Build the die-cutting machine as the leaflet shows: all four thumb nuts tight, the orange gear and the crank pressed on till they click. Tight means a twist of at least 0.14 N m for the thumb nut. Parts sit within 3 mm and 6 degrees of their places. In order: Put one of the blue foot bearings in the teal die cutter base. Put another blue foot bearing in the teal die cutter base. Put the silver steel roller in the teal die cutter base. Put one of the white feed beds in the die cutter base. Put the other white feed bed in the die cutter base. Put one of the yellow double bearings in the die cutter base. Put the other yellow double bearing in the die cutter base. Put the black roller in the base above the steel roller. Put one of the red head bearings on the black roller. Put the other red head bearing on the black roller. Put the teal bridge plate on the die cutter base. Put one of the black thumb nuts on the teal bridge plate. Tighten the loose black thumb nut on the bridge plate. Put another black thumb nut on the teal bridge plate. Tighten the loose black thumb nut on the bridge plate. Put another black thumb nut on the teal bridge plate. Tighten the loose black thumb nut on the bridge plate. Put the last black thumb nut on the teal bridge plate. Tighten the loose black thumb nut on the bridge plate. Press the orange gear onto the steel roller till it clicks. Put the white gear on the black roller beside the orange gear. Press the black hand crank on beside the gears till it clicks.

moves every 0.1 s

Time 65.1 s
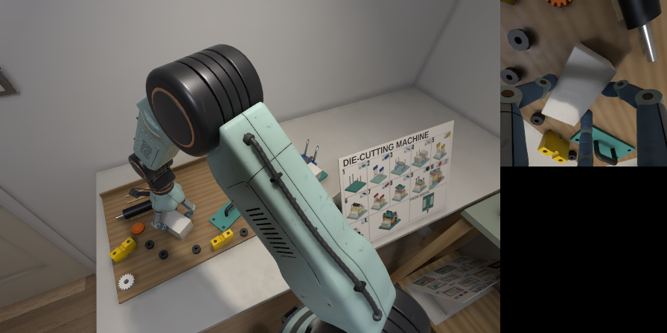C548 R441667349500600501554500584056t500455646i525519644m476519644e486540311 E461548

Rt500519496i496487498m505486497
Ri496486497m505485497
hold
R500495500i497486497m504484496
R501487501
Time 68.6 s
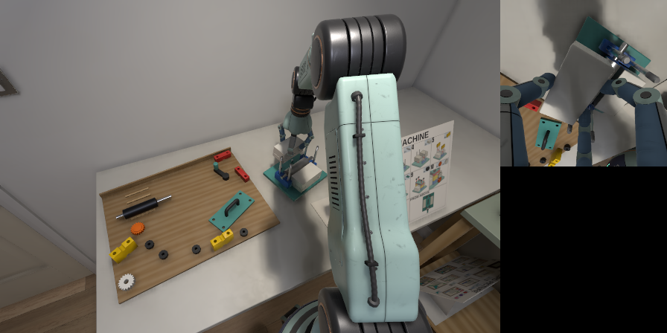C548 R537649406498600502563503422057t500452647i526516645m475516645e534539333 E461548

R500525500501500500500
R500522500
R500514500
R500507500
hold
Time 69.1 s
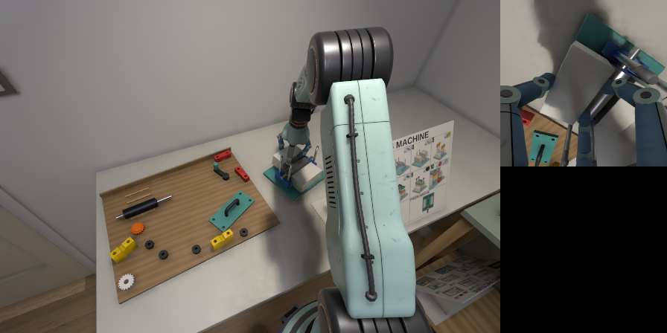C548 R537659406498600503563504422057t500452647i526516645m475516645e534543336 E461548

hold
hold
R500500499
R500502498500501499500
R500503498
R500504499
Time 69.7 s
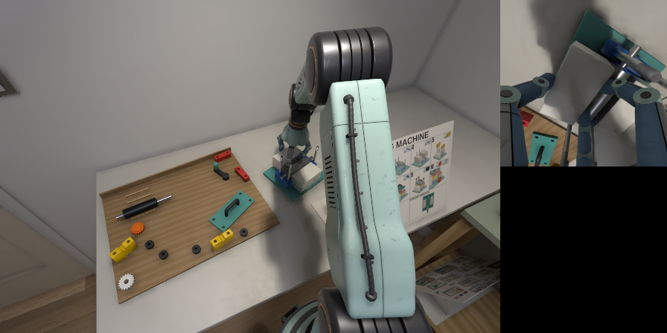C548 R537660406499600503562503422057t500452647i526516645m475516645e533543336 E461548

R500505500499500499500
R500505500
R499504501498500498500
R499503501497500497500
R499503502497500497500
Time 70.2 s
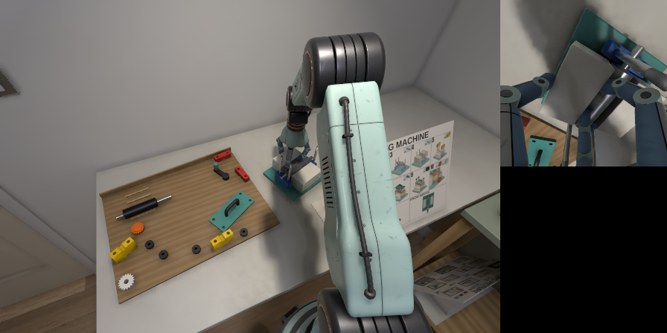C548 R537662406502600499562498422056t500452647i526516645m475516645e532546338 E461548

R499503502497500497500
R499502501497500498500
hold
hold
R500501500t500517497i498495499m503494499
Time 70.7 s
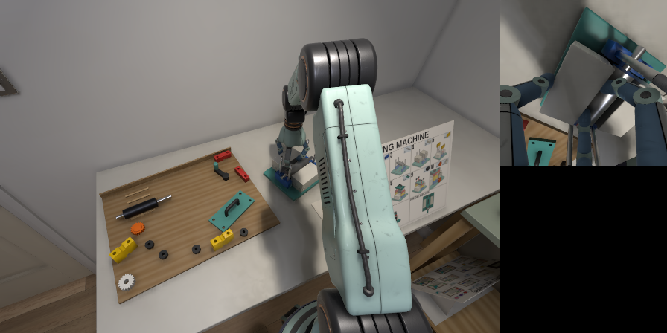C548 R536663406505600496562494422056t500452647i526516645m475516645e532548340 E461548

Rt500506500i500497500m500497500
Rt500499500i501500500m499500500
Rt500497500i503501500m497501500
Rt500495499i505502500m495502500
Rt500493499i518509501m482509501
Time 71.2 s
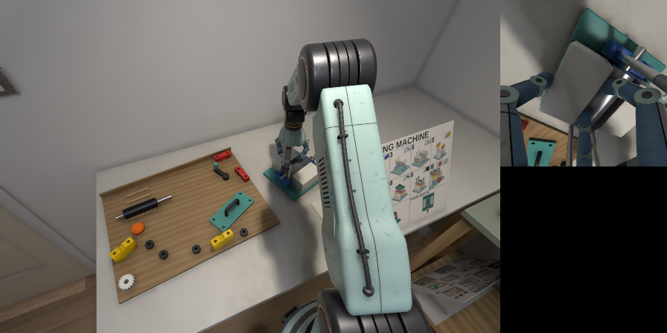C548 R536663406505600496562494422060t500448647i527517645m475517644e532549340 E461548

Rt500493500i521511502m478511502
Rt500500501i521512501m477512501
Rt500506500i516511500m481511500
Rt500508500i513510500m485510500
Rm488510501
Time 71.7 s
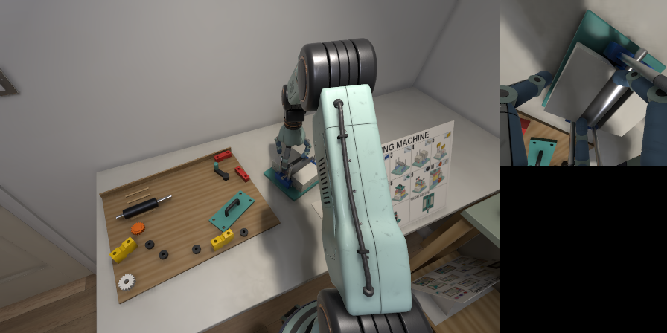C548 R536663407505600496562494422088t500448646i546523645m454523645e532548340 E461548

Ri507509501
R502503497m493509501
R502500497501500501500i504508501m494509501
R503496496502500502500i502508501m496509501
R503493496504501504500i500508500m498509501
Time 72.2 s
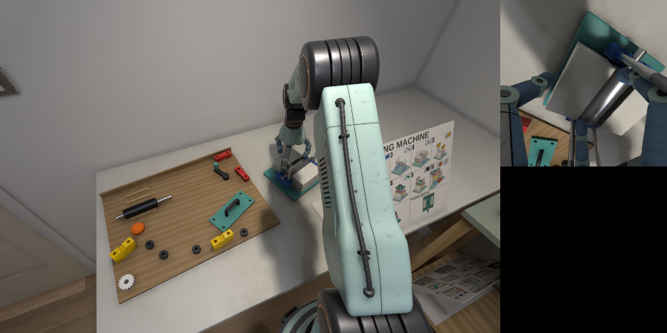C548 R536661407503600498562496422094t500450647i551529647m450525647e532547339 E461548

R503491497505500505500i498504500m500508500
Ri495496500m506497500
R500497500501500501500i494493500m507493500
Rm507493500
R500500500i497496500
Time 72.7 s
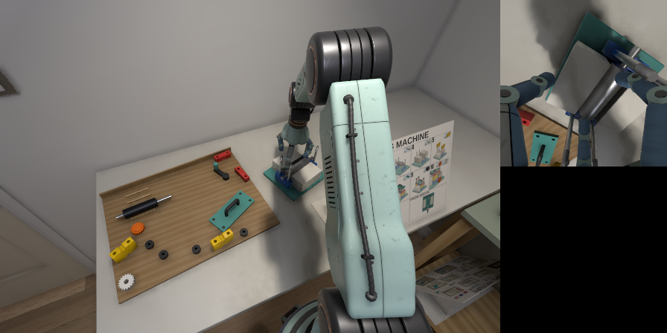C548 R537659406499600502562502421087t500450647i545527647m455527647e533543336 E461548

R500499500
R500492500i499499500
R500483500
R500469500
R500458500
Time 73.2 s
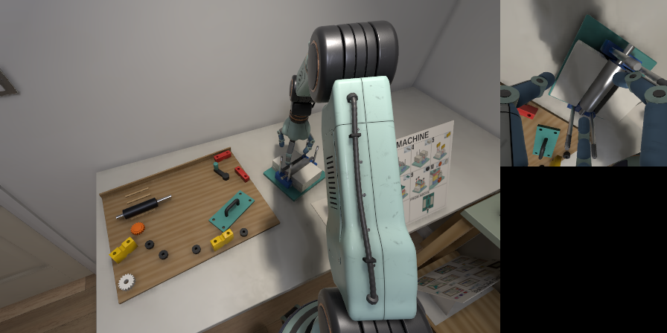C548 R537651406499600502562503421084t500450647i543525647m457525647e533540333 E461548

R498455498500497500500
R496462495500493500500
R490478488500486499500
R485495481500478499500t500506500i495497500m505497500
R481504477499472499500t500512500i490494500m510494500
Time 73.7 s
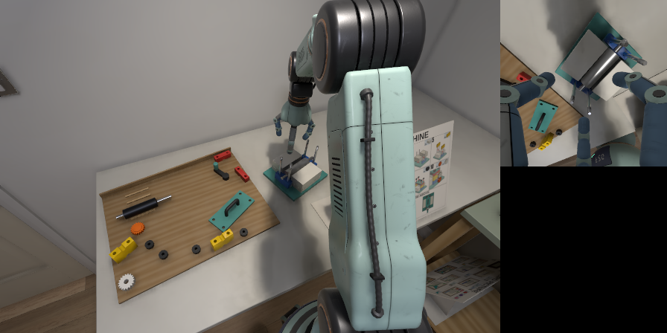C548 R532636401499600503577502436082t500451647i543525647m458525647e531530324 E461548

R479507475499470500500t500512500i490494500m510494500
R479508474499470500500t500512500i489494500m510493500
R480508474500469500500t500504500i496498500m504497500
R479509474500469500500t500505499i493496498m507496498
R479509474500469499500t500505500i496497500m505497500
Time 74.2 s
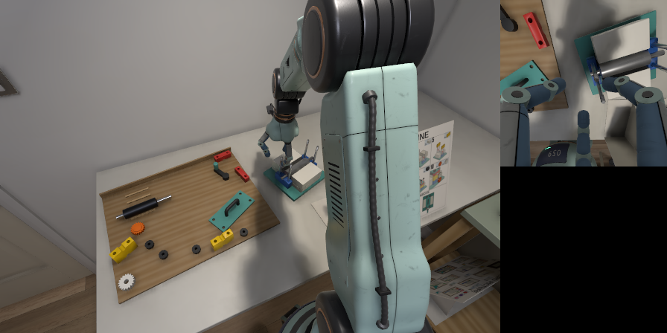C548 R521640387499600502599501489054t500466646i530518647m470517647e526525317 E461548

R479508474499469499500t500505499i494497498m506497498
R479508474499470500500t500510497i488493496m512493496
R479509474499470500500t500502499i497498499m503498499
R479508475500470500500t500506499i493496498m508496498
R479508474500469500500t500496502i505503503m495503503
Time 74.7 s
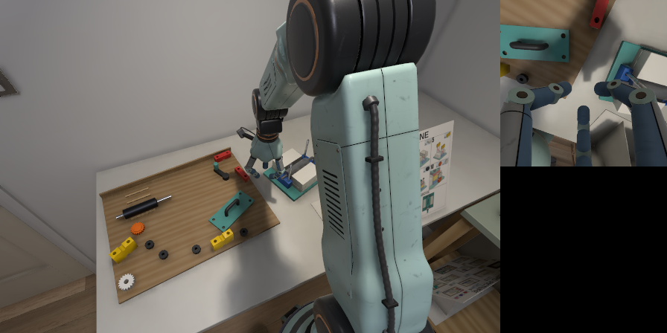C548 R509645373500600502589499546034t500474645i521512644m479512644e522522311 E461548

R480508474499469500500
R480508474499469500500
R479509474499469500500
R479508474499470500500
R479508474500470500500
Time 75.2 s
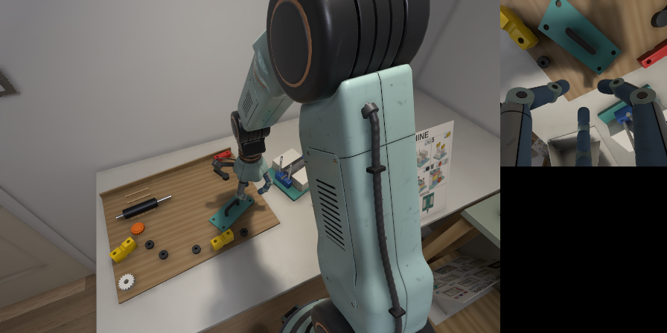C548 R498650359500600501549499587043t500471646i526515647m475515647e517521306 E461548

R479508474500469500500
R479509474499469500500
R479509475499470501500
R479509474499470501500
R479508474499470500500
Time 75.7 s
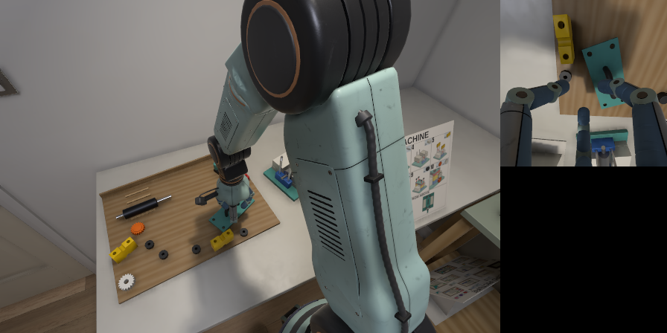C548 R486654345500600501493499600043t500470646i526515647m475515647e512520302 E461548

R480508474499470500500
R481507476499471500500
R483507479499475500500
R487505485500482501500
R492503491500489501500
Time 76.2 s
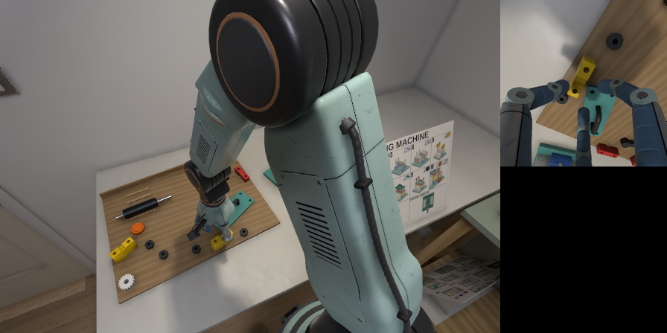C548 R476658333500600500447500585043t500470646i526515647m475515647e507521300 E461548

R497501495499494500500
hold
hold
hold
R502506503501501500500
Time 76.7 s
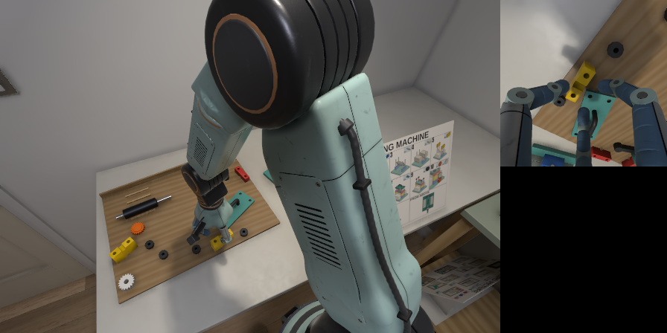C548 R476659332500600499443500582043t500470646i526515647m475515647e506521300 E461548

R503513505501502500500
R503520504
R501523501
R500520500
R500513500
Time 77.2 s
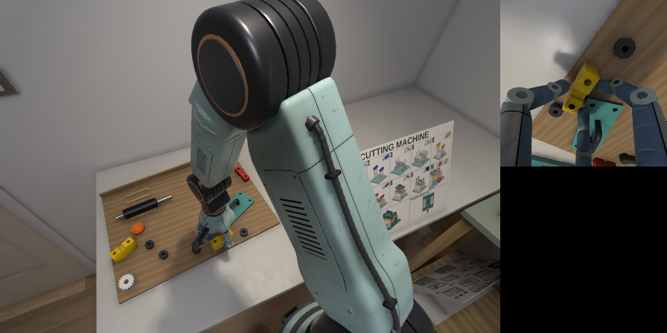C548 R477668333500600500444500583043t500470646i526515647m475515647e501527306 E461548

R500507500500500501500
hold
hold
Rt500504500i496497500m505497500
hold
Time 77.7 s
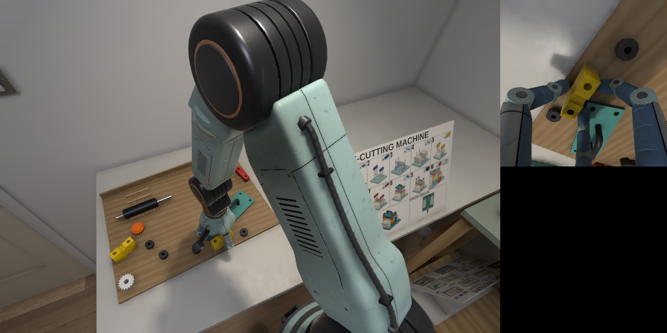C548 R476670333499600500444500583042t500471646i525514647m475514647e500528307 E461548

Rt500504500i495497500m505497500
Rt500504500i495498500m505497500
Rt500504500i495498500m505497500
Rt500504500i495498500m505497500
Rt500499500i495497500m503498500
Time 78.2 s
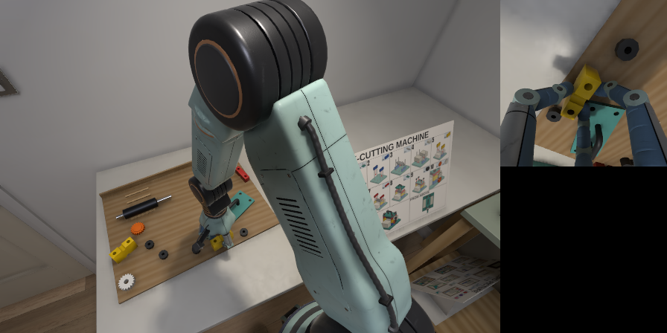C548 R476670333499600500444500583027t500477647i518511647m483511647e500528307 E461548

Rt500499500i495497500m500500499
Ri495496500
Rt500502500i498498499m503498499
Rt500507498i494496496m509494497
Rt500512495i488492492m515491493
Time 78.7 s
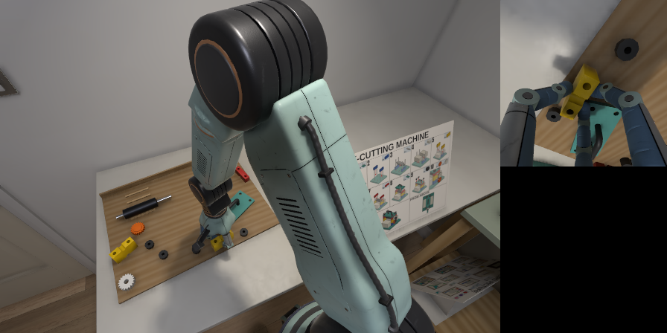C548 R476670333499600500444500583022t500476647i513509647m485509646e500528307 E461548

Rt500515493i486490491m515490491
Rt500514494i488491492
Rt500514494i491491494
Rm508491495
Ri493491495m507491495
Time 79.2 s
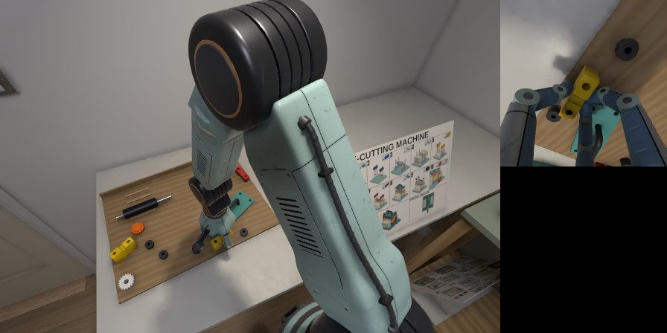C548 R476670333499600500444500583013t500477646i507508643m493508643e500528307 E461548

R500498500
R501491501500501500500
R503483503500503500500
R511478511500508500500
R519476520499514500500
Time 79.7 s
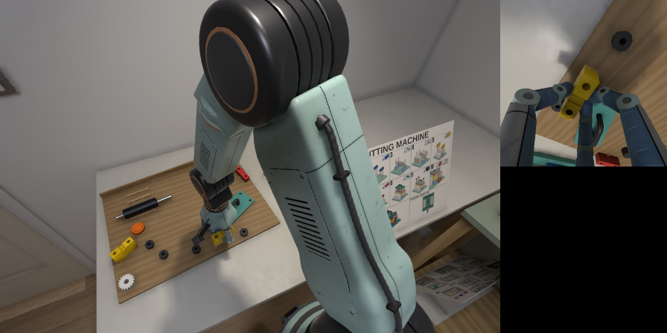C548 R479664335499600500449499586013t500477646i507508644m493508644e505524304 E461548

R525478528499520500500i494490494m507490494
R529482533499524501500
R532484534499526501500
R532484534499526500500i494489495m506489495
R532483535499526499500
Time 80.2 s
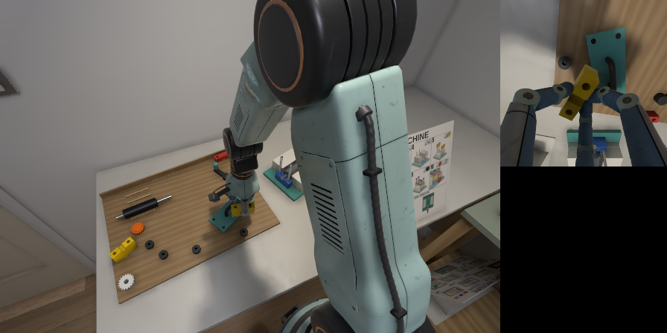C548 R495653352497600498491501600013t500477646i507507643m493508643e516521306 E461548

R531484535499525500500
R532484535499525500500
R532484534499526500500
R531484534499526499500
R532484534498525499500
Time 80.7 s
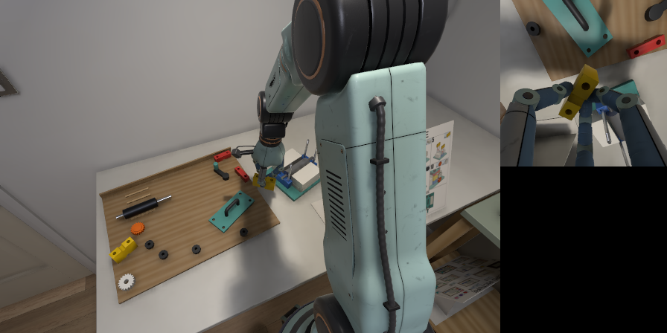C548 R512644371495600497538504592013t500476647i507507644m493507644e524522311 E461548

R532484534498525500500
R532484534499525500500t500515494i495489495m505489495
R528486531499523499500
R524489526498519499500
R516498518499513500500
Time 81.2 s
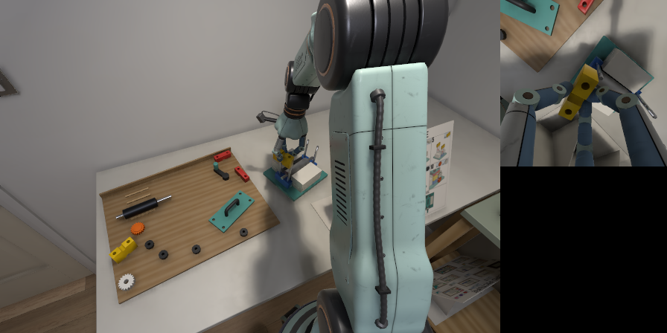C548 R528636388494600496574508567013t500476647i507507644m493507644e531526318 E461548

R509506510500507500500
hold
R500502500
Rt500516493i496489495m504489495
hold
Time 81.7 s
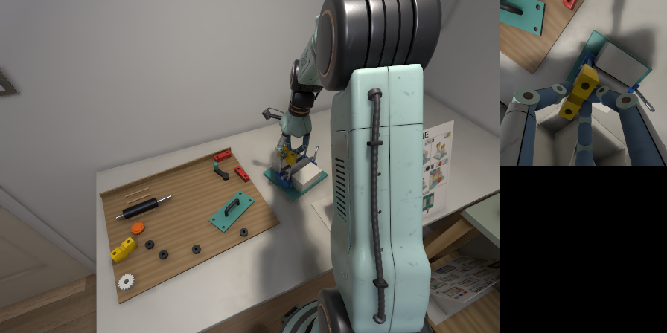C548 R530638390493600496578508563013t500476647i507506644m493507644e532528321 E461548

hold
R501502501500501500500
R502504502
R501505502501501501500
R500505501
R500505499500500500500i497489496m503489496
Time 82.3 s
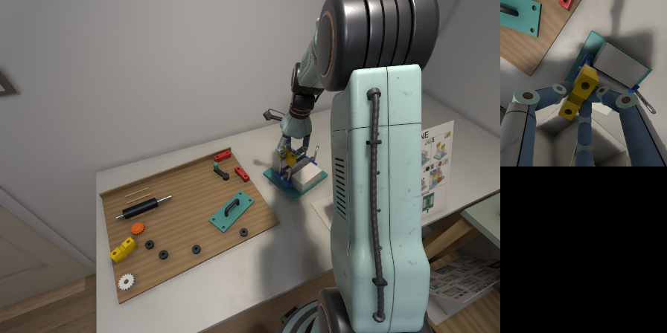C548 R531640391493600497579508561013t500476647i507506644m493507644e532529322 E461548

R500506500
R500506500
R500505500
R500504500
hold
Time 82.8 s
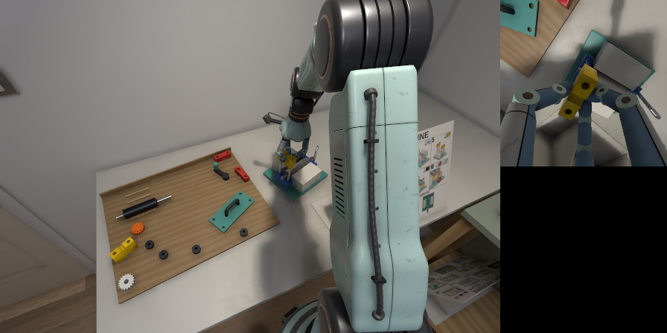C548 R531643391493600496578508562013t500476647i507506644m493507644e532530323 E461548

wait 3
R500500500i498489496m502489496
R500502500500500499500
R500503500
R500504500
R500504500
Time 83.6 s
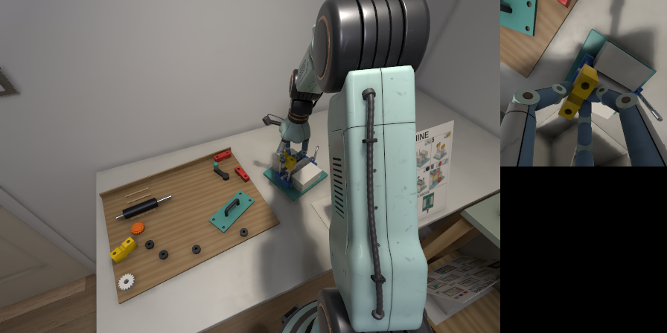C548 R531644391494600496579507562013t500476647i507506644m493506644e532530324 E461548

R500503500
hold
hold
R500509500
R500520500
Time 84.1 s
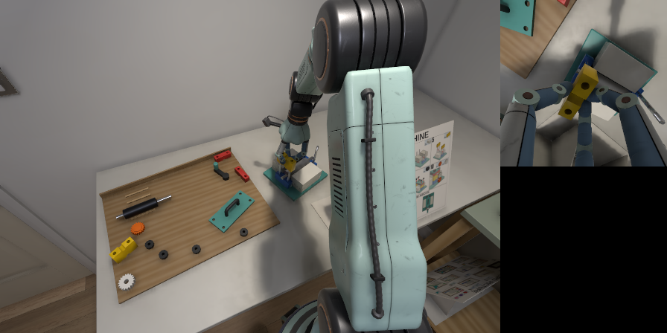C548 R531647391494600497579507562013t500476647i507506644m493506644e532531325 E461548

R500528500501500501500
R500530500
R500524499
R500516499t500513494i499492497m502492497
R500507500t500504498i500497499m500497499
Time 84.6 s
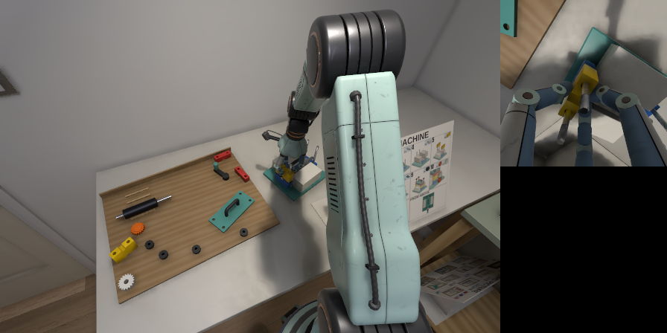C548 R531660391493600497578507562013t500476647i507506644m493506644e532537330 E461548

Rt500499500i501501500m499501500
Rt500497500i503502500m497502500
Rt500495500i505502500m495502500
Rt500491500i516507502m484507502
Rt500495500m485507502
